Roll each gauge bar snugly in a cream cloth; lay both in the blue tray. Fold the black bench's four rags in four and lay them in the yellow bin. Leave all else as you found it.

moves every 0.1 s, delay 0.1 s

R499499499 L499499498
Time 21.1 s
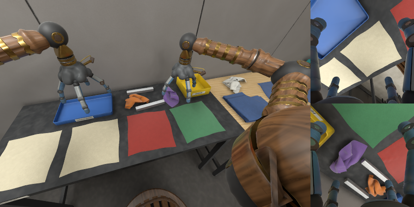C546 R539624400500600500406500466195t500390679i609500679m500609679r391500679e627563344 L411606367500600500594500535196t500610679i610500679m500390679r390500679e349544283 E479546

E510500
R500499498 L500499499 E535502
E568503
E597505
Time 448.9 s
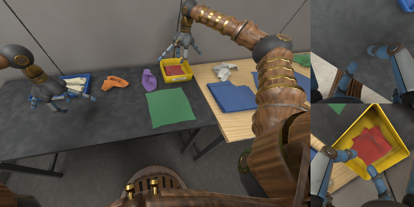C554 R544625435501600501474500597040t500470679i646500658m500530679r354500657e608562353 L382631343500600500484500599041t500530679i646500657m500470679r354500658e334529256 E490554

R500503496501486500500e498501502
R500504496501485499500
R500504496501485499500
R501504496500485500500
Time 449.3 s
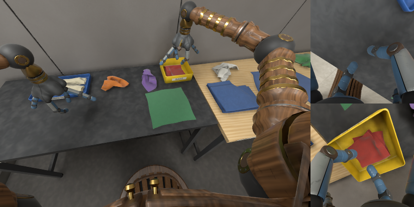C554 R543627434502600502453499588040t500470679i646500658m500530679r354500657e609562352 L382631343500600500484500599041t500530679i646500657m500470679r354500658e334529256 E490554

R501504496500484500500
R500504495501484499500
R500503495501485499500e500501500
R500503496501485500500e501501500
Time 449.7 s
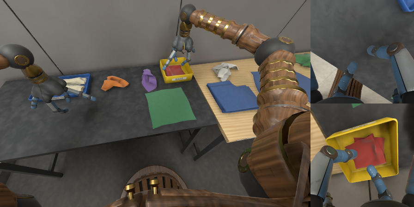C554 R543629433502600503435499576040t500470679i646500658m500530679r354500657e610564351 L382631343500600500484500599041t500530679i646500657m500470679r354500658e334529256 E490554

R500504496501485500500e501501499
R500505495501484500500
R500504496501484499500
R500503496501485499500
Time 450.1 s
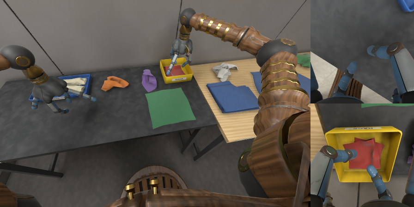C554 R543632432501600505418498558040t500470679i646500658m500530679r354500657e612564350 L382632343500600500484500599041t500530679i646500657m500470679r354500658e334530256 E490554

R500504495500485500500
R501504495500485500500
R500504496501485500500
R500504496501485500500e501500500
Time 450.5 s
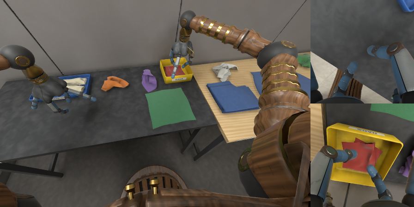C554 R543634430501600506407499537040t500470679i646500658m500530679r354500657e613566350 L382632343500600500484500599041t500530679i646500657m500470679r354500658e334530256 E490554

R500504496501484499500
R500503496501484499500
R500504496501485500500
R501504496501485500500
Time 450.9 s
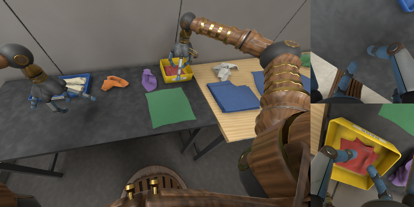C554 R542635429500600508401499513040t500470679i646500658m500530679r354500657e615565349 L382630343500600500484500599041t500530679i646500657m500470679r354500658e334529256 E490554

R501504497501485499500
R500506497501486499500
R500512496500490500500
R500519496e499510500
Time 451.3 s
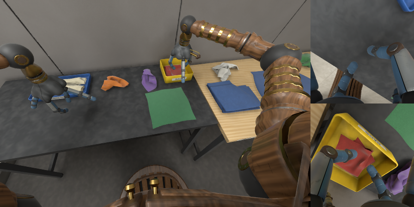C554 R542638428499600509400500490040t500470679i646500658m500530679r354500657e617567348 L382631343500600500484500599041t500530679i646500657m500470679r354500658e334529256 E490554

R500524497500499500500e497512501
R500524498e498513500
R501521499e497512501
R501517499e497510501
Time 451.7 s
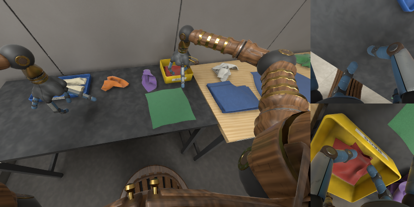C554 R542649427499600508401500488040t500470679i646500658m500530679r354500657e617573347 L382631343500600500484500599041t500530679i646500657m500470679r354500658e334529256 E490554

R501512499
R501508499
hold
R500500499
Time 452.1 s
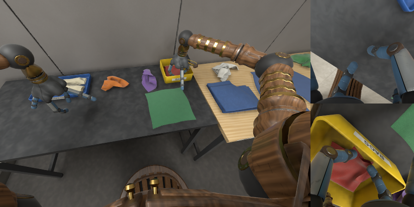C554 R542654427499600508401500488040t500470679i646500658m500530679r354500657e616576347 L382631343500600500484500599041t500530679i646500657m500470679r354500658e334529256 E490554

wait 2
R500500499t500497500m500503500
R500501498
R500502498
R500503499
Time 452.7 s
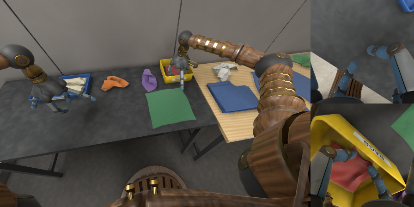C554 R542654427499600508401500488044t500468679i646500658m500532679r354500657e616576347 L382631343500600500484500599041t500530679i646500657m500470679r354500658e334529256 E490554

R500503499
R500503499
R500503498
R500502498
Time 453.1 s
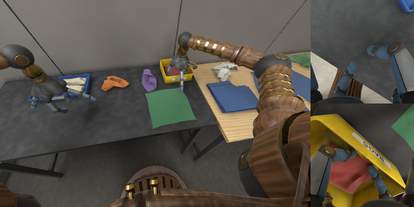C554 R542656427499600508401500488045t500468679i646500658m500533679r354500657e616577347 L382631343500600500484500599041t500530679i646500657m500470679r354500658e334529256 E490554

R501501499
hold
hold
R500500499
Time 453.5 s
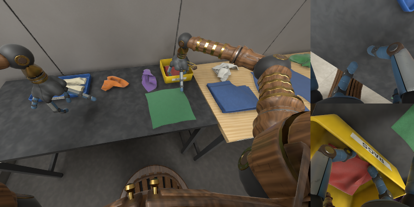C554 R542657427499600508401500488045t500468679i646500658m500533679r354500657e616578347 L382631343500600500484500599041t500530679i646500657m500470679r354500658e334529256 E490554

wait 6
R501500499
Rm500501500
hold
hold
hold
R500501499
hold
R501500499m501501501
hold
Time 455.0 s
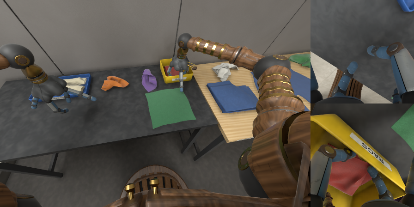C554 R542657427499600508401500488045t500468679i646500658m500532678r354500657e616578347 L382631343500600500484500599041t500530679i646500657m500470679r354500658e334529256 E490554

hold
Rt500496500m501505501
R501500500t500491500m501512501
Rt500486500m501520500
Rt500484500m501526500
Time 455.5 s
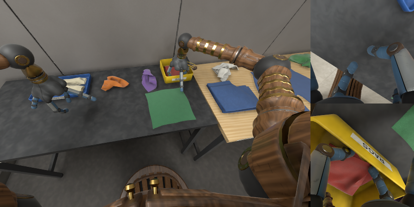C554 R542657427499600508401500488057t500461679i646500658m500537678r354500657e616578347 L382631343500600500484500599041t500530679i646500657m500470679r354500658e334529256 E490554

Rt500483500m500530499
Rt500486500m500528498
R500501499m500520498
Rm500511499
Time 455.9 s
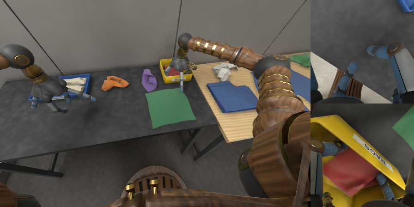C554 R542657427499600508401500488109t500441679i646500658m500570677r354500657e616578347 L382631343500600500484500599041t500530679i646500657m500470679r354500658e334529256 E490554

Rm500503501
Rm500498502
Rm500495502
R501501499m500493502
Rm500491501
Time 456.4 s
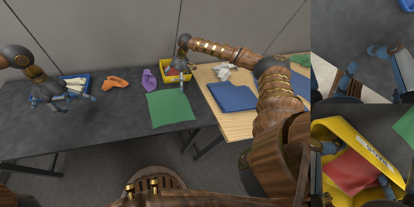C554 R541657427499600508401500488114t500439679i646500658m500573678r354500657e616578347 L382631343500600500484500599041t500530679i646500657m500470679r354500658e334529256 E490554

Rm500490501
R502501500m500490501
Rm500491501
Rm500492500
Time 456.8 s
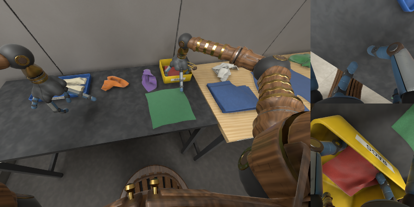C554 R541657427498600508401499488106t500439679i646500658m500565679r354500657e616579347 L382631343500600500484500599041t500530679i646500657m500470679r354500658e334529256 E490554

Rm501494500
hold
hold
hold
hold
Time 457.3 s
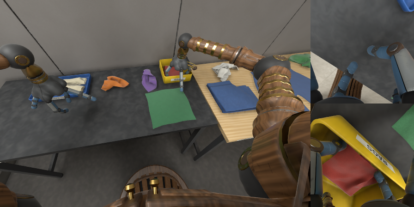C554 R542657427498600508401499488100t500439679i646500658m500558679r354500657e616579347 L382631343500600500484500599041t500530679i646500657m500470679r354500658e334529256 E490554

R502501500m501499500
Rm501500500
R502501500
R502501500m501501501
R502501500
Rm500501501
R502502500m500501501
R502501500
R502501500m500502500
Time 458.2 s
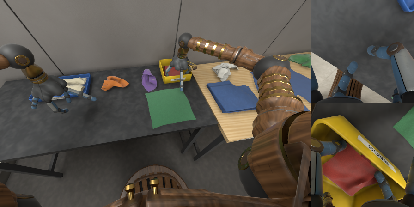C554 R542657428498600508401499488101t500439679i646500658m501560679r354500657e616579347 L382631343500600500484500599041t500530679i646500657m500470679r354500658e334529256 E490554

hold
R502501500m499501500
R502501500
R502501501
Rm498501501
hold
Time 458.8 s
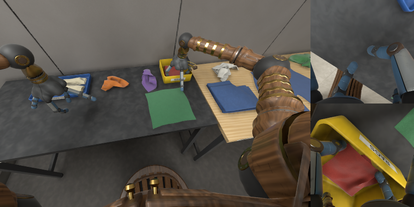C554 R542657428498600508401499488102t500439679i646500658m501561679r354500657e616579347 L382631343500600500484500599041t500530679i646500657m500470679r354500658e334529256 E490554

R502502500
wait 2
R501498500500500500500
R501497500500500499500m499500501
R501495499
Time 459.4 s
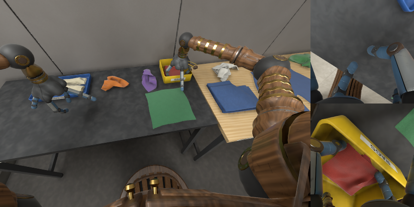C554 R543656428498600508401499488103t500439679i646500658m499562679r354500657e616579347 L382631343500600500484500599041t500530679i646500657m500470679r354500658e334529256 E490554

R500491499m500499500
R499489499
R499489498m501499499
R500491498
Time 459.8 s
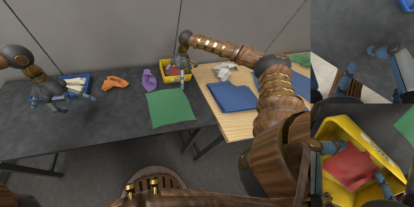C554 R542653428499600508401500488102t500439679i646500658m499561680r354500657e616577347 L382631343500600500484500599041t500530679i646500657m500470679r354500658e334529256 E490554

R500493499
R500494499
R500496499
hold
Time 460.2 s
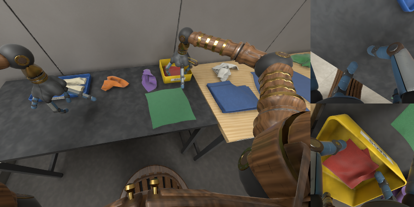C554 R542650428499600508401500488101t500439679i646500658m500560679r354500657e616575347 L382631343500600500484500599041t500530679i646500657m500470679r354500658e334529256 E490554

hold
R501493499t500505500m500494500
R501487499t500511500m500489500
R500482499t500512500m500488500e498489502
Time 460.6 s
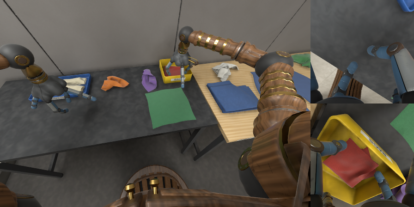C554 R542647428499600508401500488091t500444679i646500658m500555679r354500657e616574347 L382631343500600500484500599041t500530679i646500657m500470679r354500658e334529256 E490554

R500479499t500512500m500488500
R500479500500503500500t500512500m500488500
R501482500500507500500t500512500m500488500
R501486501499511501500t500512500m500488500
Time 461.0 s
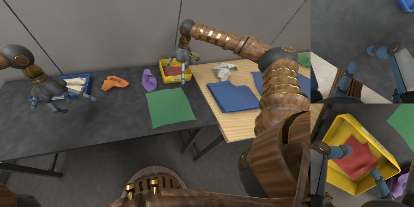C554 R542640428499600509400500492064t500458679i646500658m500543679r354500657e616570348 L382631343500600500484500599041t500530679i646500657m500470679r354500658e334529256 E490554

R501490500499514501500t500502500m500498500
R501493500499515500500t500505498i499500501m500492497r502500501e495496503
R501493500499516500500t500502500i500501500m500497500r501500500e492495505
R501493500499516501500t500504500i500500499m500496500r499500499e494496504
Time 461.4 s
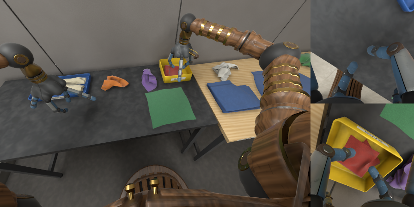C554 R542635429500600507401500513047t500466678i646500658m500533678r356500659e615566348 L382630343500600500484500599041t500530679i646500657m500470679r354500658e334528256 E490554

R501493500499516501500t500503501m500498501
R501495500499516500500t500503499i500499500m500495498r500500501
R500492501499516500500t500509496i499500501m500487494r507500506
R500493501499516501500t500501500i504500496m500498500r501500501
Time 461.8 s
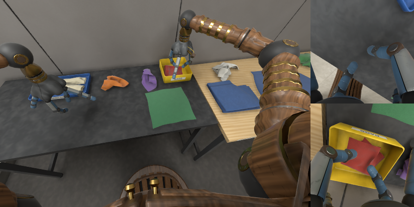C554 R542632429501600505409499541035t500472677i642500661m500527676r356500659e613565350 L382630343500600500484500599041t500530679i646500657m500470679r354500658e334529256 E490554

R501493500499516501500t500503499i501500499m500495499r501500501
R501493500499515501500t500496503i504500496m500506504r494500495
R501493501499515501500e493497505
R501493501499516500500m500505502e493496504
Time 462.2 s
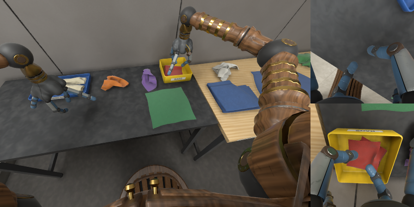C554 R542630430501600503420499559034t500472678i641500662m500526678r356500660e613565350 L382630343500600500484500599041t500530679i646500657m500470679r354500658e334529256 E490554

R501493500499516500500t500499500i503500497e494497503
R501494500499516501500e494498503 Le501502504
R501493500499515501500
R501493500499513500500i503500497
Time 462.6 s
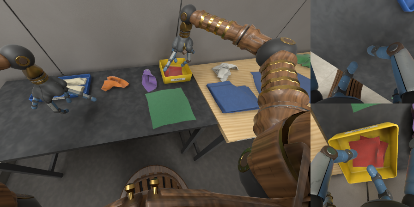C554 R542628430501600501437499578039t500471679i640500663m500530679r355500659e611564351 L383631343500600500484500599041t500530679i646500657m500470679r354500658e334529256 E490554

R501494500499511500500i503500497
R500496500500508500500i506500495
R501497499500505500500i507500494
R501498499i508500493
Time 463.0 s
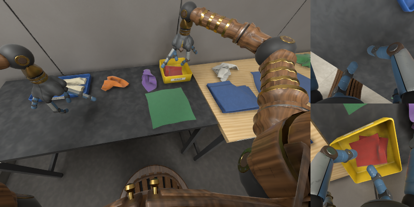C554 R542626431501600500450500586039t500471679i641500662m500530679r355500659e610563351 L382631343500600500484500599041t500530679i646500657m500470679r354500658e334529256 E490554

Ri503500497
hold
hold
R497501500500502500500t500505500m500495500
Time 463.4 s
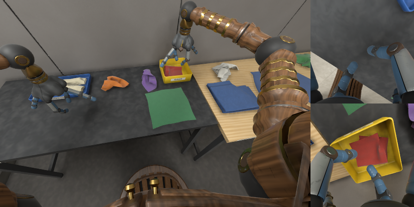C554 R542626431501600500450500587039t500471679i646500658m500530679r355500659e610563351 L382631343500600500484500599041t500530679i646500657m500470679r354500658e334529256 E490554

R493504502500505500500
R488506503500507500500t500505500m500495500
R485508504501508500500t500501500m500499500
R482509505501508500500t500504498i498500502m500494497r500500499e482505509
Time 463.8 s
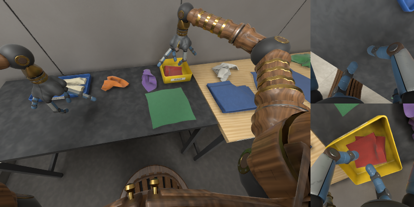C554 R538628432501600500458501591029t500476679i646500658m500525679r355500659e607564353 L382631343500600500484500599041t500530679i646500657m500470679r354500658e334529256 E490554

R482510506500509501500t500502500i500501500m500498500r499500499e481503509
R481509506500510501500t500503499i499500501m500495498r499500499
R482509505501510500500t500507497i495500504m500489495r501500500
R481510505501509500500t500500501i501500499m500500501r497500497
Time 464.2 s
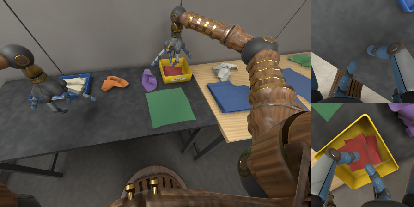C554 R530632435501600500471501596022t500479678i645500658m500521677r357500661e600565356 L382631343500600500484500599041t500530679i646500657m500470679r354500658e334529256 E490554

R482511505500509500500t500501500i501500500m500499500r497500497
R484513505500509500500t500496502i503500497m500506503r494500494
R487516504501507500500r495500496
R493519501i501500499m500503502
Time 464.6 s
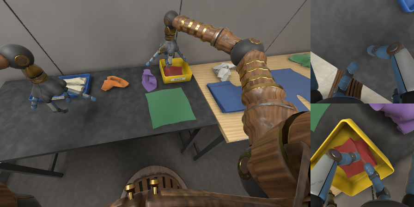C554 R522639438501600499486501599022t500479678i643500661m500521678r359500662e590570360 L383631343500600500484500599041t500530679i646500657m500470679r354500658e334529256 E490554

R498521499501501501500i505500496r495500496e494511502
R502522499i505500496r496500496e498510500
R502522499
R501519499
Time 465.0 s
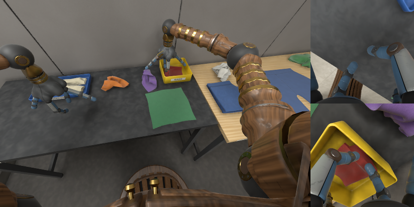C554 R521649438501600500487500599024t500478679i646500658m500522679r355500658e590574360 L383631343500600500484500599041t500530679i646500657m500470679r354500658e334529256 E490554

R501514499
R501510498
R501507498
R501503499
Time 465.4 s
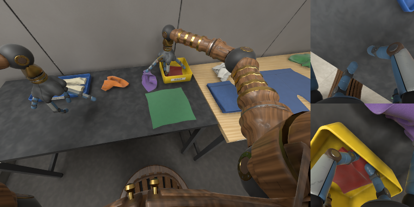C554 R521654438500600500487500599024t500478679i645500659m500522679r354500657e590577359 L383631343500600500484500599041t500530679i646500657m500470679r354500658e334529256 E490554

hold
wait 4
R502499499
hold
hold
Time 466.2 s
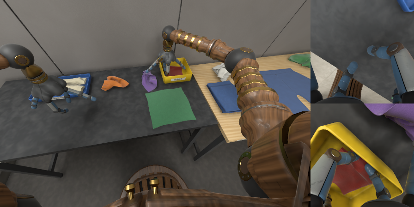C554 R521655438500600500487500599024t500478679i645500659m500522679r354500657e590578359 L383631343500600500484500599041t500530679i646500657m500470679r354500658e334529256 E490554

hold
R500504499
R499507498
R499505498
hold
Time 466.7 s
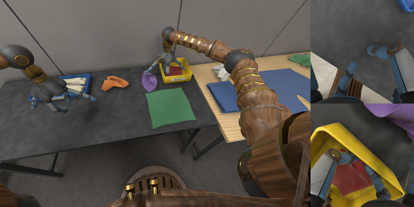C554 R520656438500600500487500599024t500478679i645500659m500522679r354500657e589579359 L383631343500600500484500599041t500530679i646500657m500470679r354500658e334529256 E490554

R501500499
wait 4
R501500499
R501501499
R501501499
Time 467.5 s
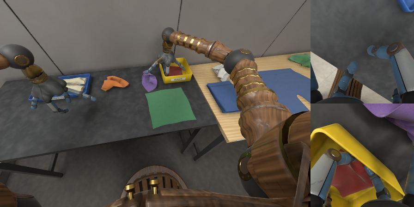C554 R520657438500600500487500599024t500478678i645500659m500522679r354500657e589579359 L383631343500600500484500599041t500530679i646500657m500470679r354500658e334529256 E490554

R501501499
hold
Rt500500501
hold
R501502499
Rt500499501
R501501499t500498501
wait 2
Rt500504501i501500499m500495500
Rt500505500
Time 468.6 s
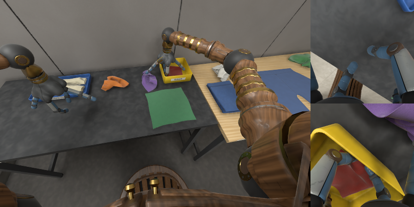C554 R520657438500600500487500599023t500479679i645500659m500522679r354500657e589579359 L383631343500600500484500599041t500530679i646500657m500470679r354500658e334529256 E490554

Rt500505500m500494500
Rt500505500m500494500
Rt500505500m500494499
R501502499t500505500m500493499
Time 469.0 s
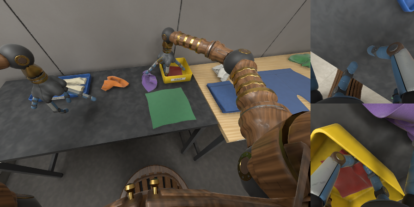C554 R520657438500600500487500599008t500487679i644500659m500515680r354500657e589579359 L383631343500600500484500599041t500530679i646500657m500470679r354500658e334529256 E490554

Rt500505500m500493499
Rt500500499m500494500
Rt500499500m500493500
Rt500507497i501500499m500490495r502500502
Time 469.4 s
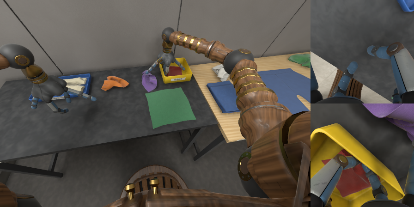C554 R520657438500600500487500599002t500489679i644500659m500511680r354500657e589579360 L382631343500600500484500599041t500530679i646500657m500470679r354500658e334529256 E490554

Rt500513494i497500502m500485489r507500506
R501502498t500518490i493500506m500479484r508500506
Rt500516491i491500507r508500506
Ri493500505m500482489r508500506
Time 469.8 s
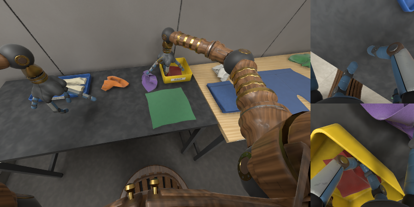C554 R520657438500600500487500599000t500493678i637500665m500505677r361500663e589579359 L383631343500600500484500599041t500530679i646500657m500470679r354500658e334529256 E490554

R501502499i494500504r508500505
Ri494500504m500482488r508500505
Ri493500504r508500505
R501502499i494500504m500481487r508500505
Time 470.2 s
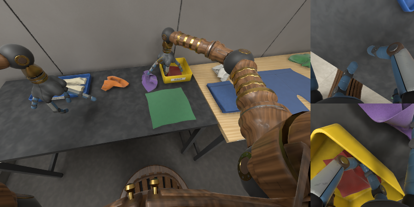C554 R520657438500600500487500599000t500493679i630500670m500506678r370500669e589579360 L382631343500600500484500599041t500530679i646500657m500470679r354500658e334529256 E490554

Ri495500503r508500504
Ri495500503r508500504
Ri497500501r507500504
Ri498500501
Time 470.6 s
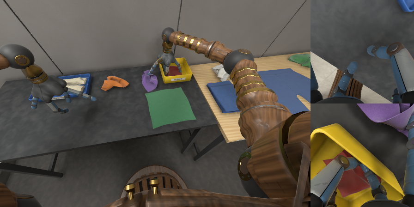C554 R520657438500600500487500599000t500493679i624500674m500506678r380500674e589579359 L383631343500600500484500599041t500530679i646500657m500470679r354500658e334529256 E490554

Ri498500501r504500502
Ri496500502
Ri497500501
Ri497500501
Ri497500501
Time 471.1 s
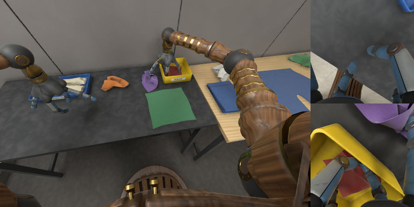C554 R520657438500600500487500599000t500493679i620500675m500506678r385500677e589579359 L383631343500600500484500599041t500530679i646500657m500470679r354500658e334529256 E490554

Ri496500502
R501499499
R501497499
R502495499
R502492499
